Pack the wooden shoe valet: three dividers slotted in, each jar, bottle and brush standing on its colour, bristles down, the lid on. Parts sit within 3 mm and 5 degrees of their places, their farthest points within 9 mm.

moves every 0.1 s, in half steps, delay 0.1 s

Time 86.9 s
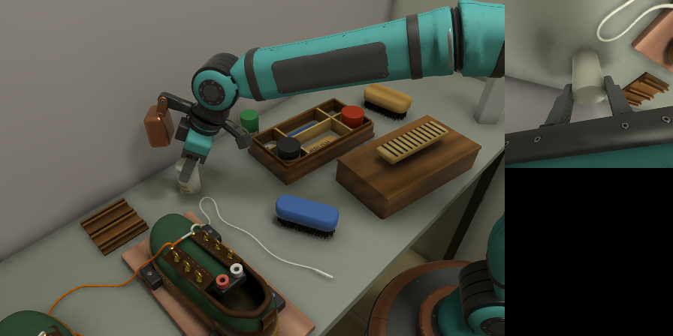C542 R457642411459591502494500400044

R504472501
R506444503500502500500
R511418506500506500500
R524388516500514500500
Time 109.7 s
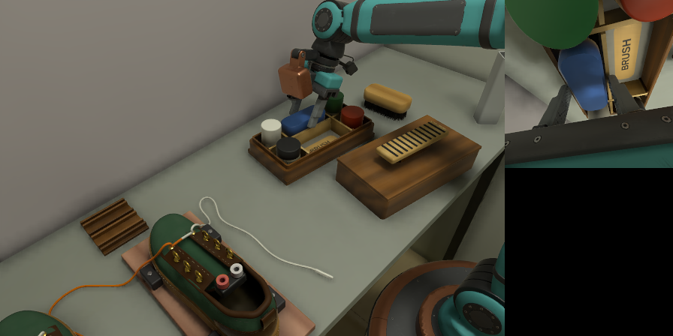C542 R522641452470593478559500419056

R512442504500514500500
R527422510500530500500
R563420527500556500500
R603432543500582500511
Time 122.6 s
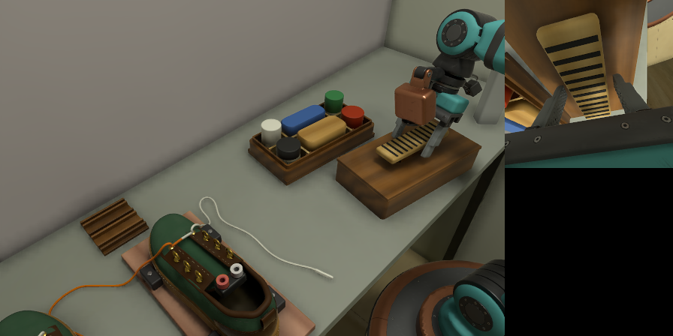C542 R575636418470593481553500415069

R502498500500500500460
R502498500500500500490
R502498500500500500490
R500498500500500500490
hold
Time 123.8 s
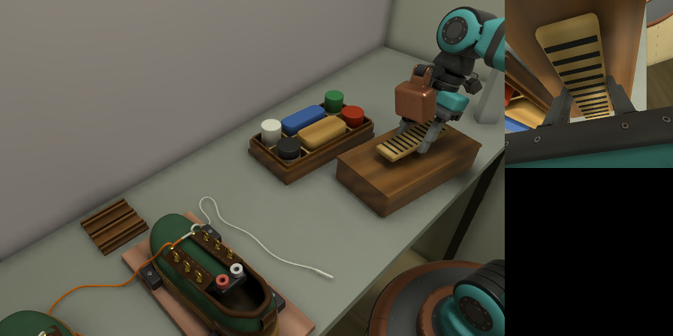C542 R575633418470593481553500415049

R478374511
R463358521500498500500
R428370538500496502500
R395402558500494502500
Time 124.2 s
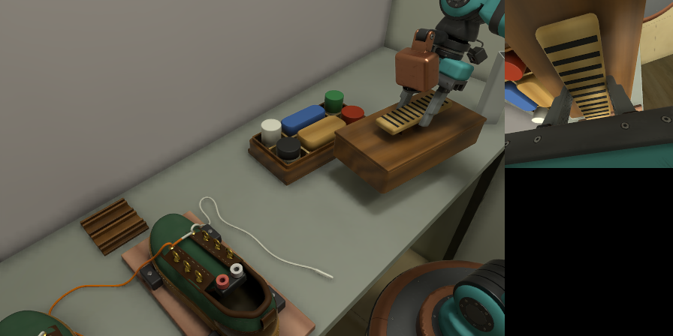C542 R569611421470594481554500416049

R364440574500494502500
R347470581500494500500
R341490585500494500500
R343504583500494502500
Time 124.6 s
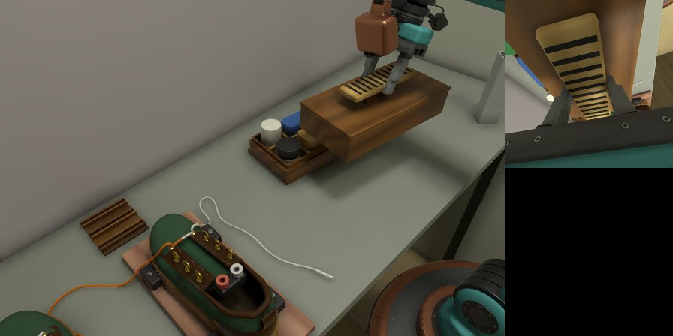C542 R549606432471594480556500417049

R360516573500494502500
R382522562
R422528539
R454526524
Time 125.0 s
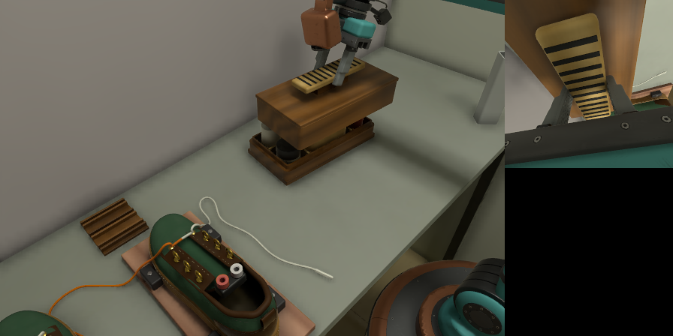C542 R529609443471594479558500419049

R482520510
hold
hold
hold
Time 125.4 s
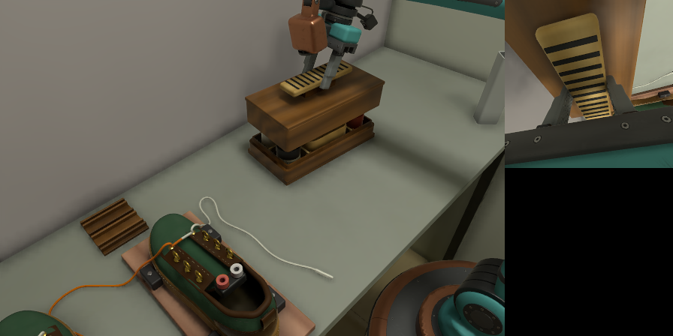C542 R527612445471593479558500419049

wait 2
R502508498500498500500
R503518496
R503534496
R502542498
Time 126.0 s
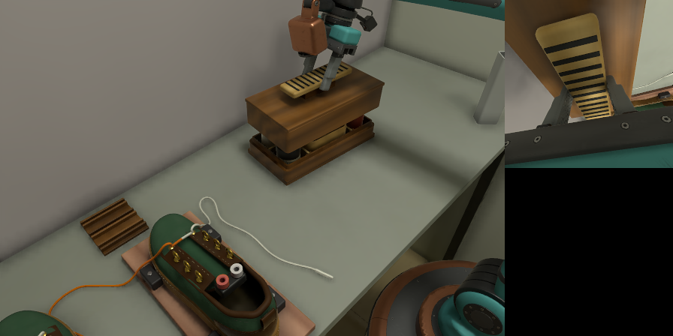C542 R527614445471593479559500419049

R502544498
R502542500
R502534498
R502526498
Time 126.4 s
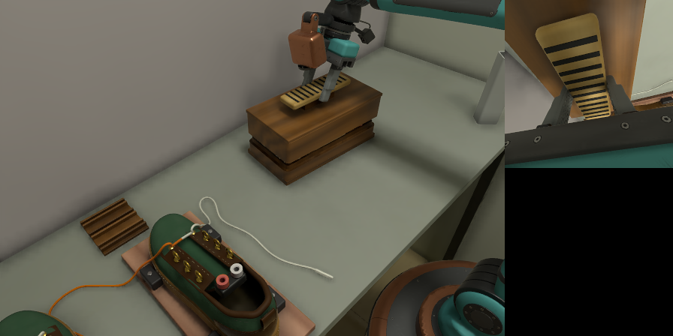C542 R527622445471593479559500419049

R502520498
R502516498
R502516500
R502514500
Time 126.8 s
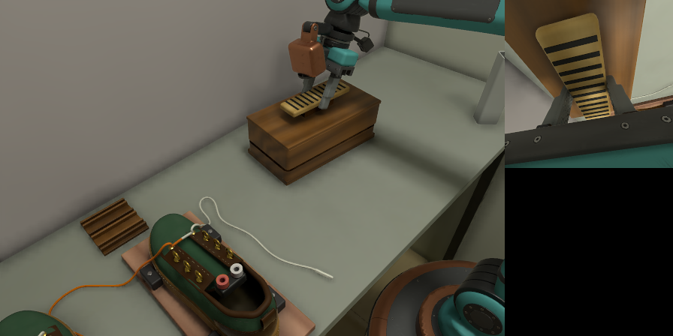C542 R527625445471593479559500419049

hold
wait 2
R502502498
R502500498500500500518
hold
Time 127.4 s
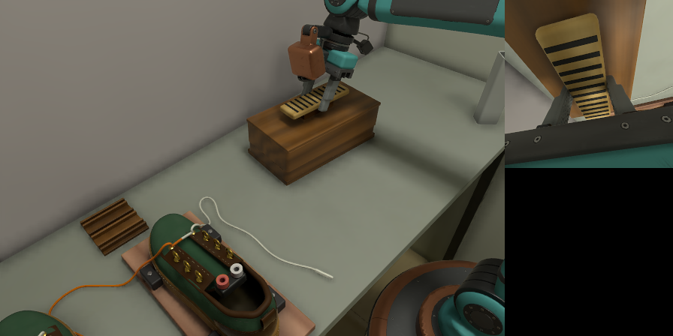C542 R527626445471593479559500419049

hold
hold
hold
hold
hold
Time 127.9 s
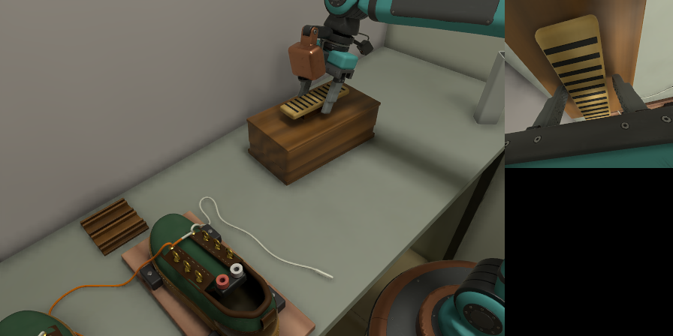C542 R527626445471593479559500419067

hold
R500496498
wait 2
R502488498
R503476496500500500540
R507454495500500500540
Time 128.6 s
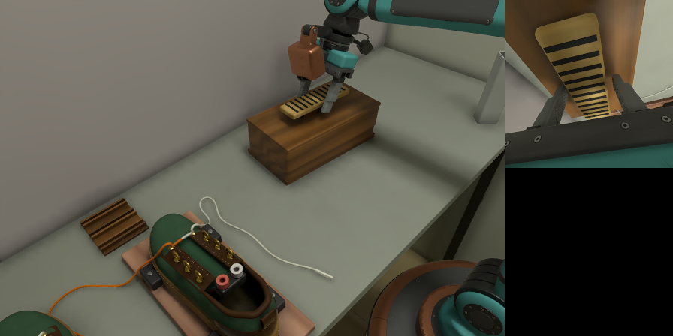C542 R527625444471593479559500419067

R514432488500500500540
R532412476500500500540
R550400463500500500540
R559402456500500500537
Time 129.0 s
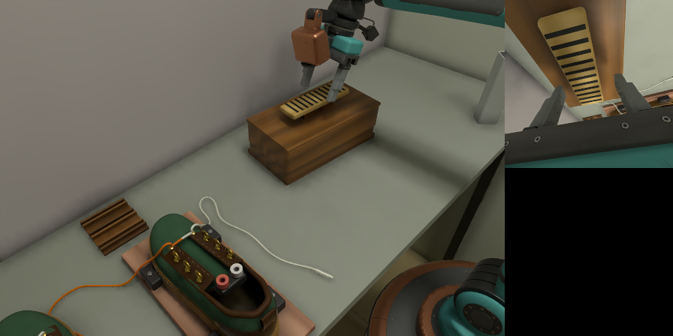C542 R530613442471593479559500419094

R557412455
R545434466
R532454476
R520474487
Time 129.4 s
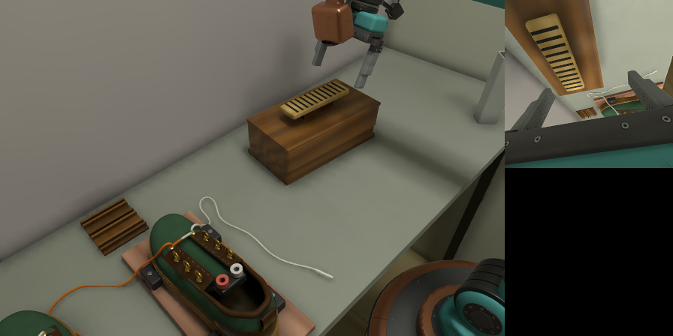C542 R538602436471593479559500419109

hold
R505494497
hold
hold
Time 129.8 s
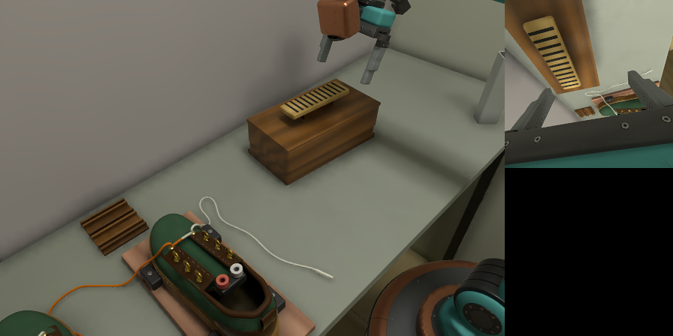C542 R539600435471593479559500419109

hold
hold
hold
hold
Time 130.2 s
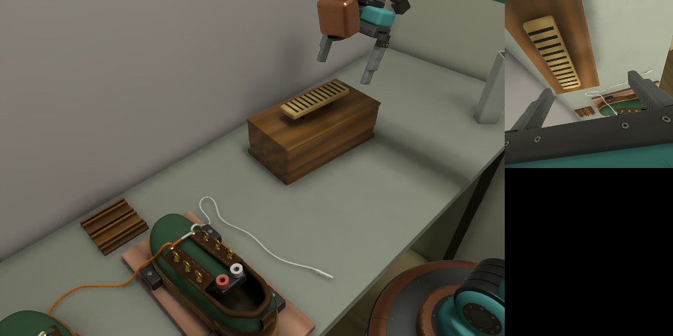C542 R539600435471593479559500419109

hold
hold
hold
hold
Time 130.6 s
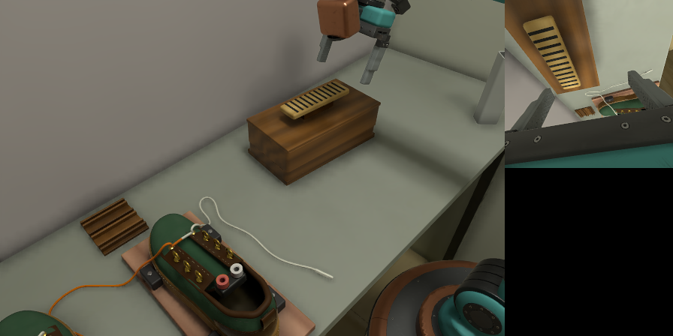C542 R539600435471593479559500419109

done
